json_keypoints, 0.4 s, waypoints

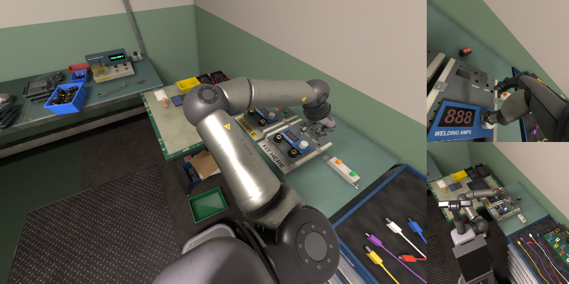R 259 -500 101, 1 0 -100, -46 -89 0, 51, tips 13 8 105, 20 72 106, 5 71 106, -9 34 55. Base. Head -26 54. Camera 116 -33 504, 53 -26 -81, -44 -90 0
{"arm": {"points": [258.0, -499.9, 221.2, 275.2, -468.8, 101.3, 242.4, -531.6, 101.2], "thumb": [12.7, 8.1, 104.8], "index": [20.0, 71.6, 105.6], "middle": [5.3, 71.3, 105.6], "ring": [-8.6, 34.0, 55.0]}, "base": [0.0, 0.0, 0.000], "head": [-0.453, 0.944]}

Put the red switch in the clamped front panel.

{"arm": {"points": [327.9, -648.4, 182.5, 346.0, -616.1, 62.4, 311.5, -682.1, 62.5], "thumb": [12.8, 5.8, 104.6], "index": [19.9, 72.8, 105.6], "middle": [5.3, 72.3, 105.7], "ring": [-8.6, 34.1, 54.8]}, "base": [0.0, 0.2, 0.001]}
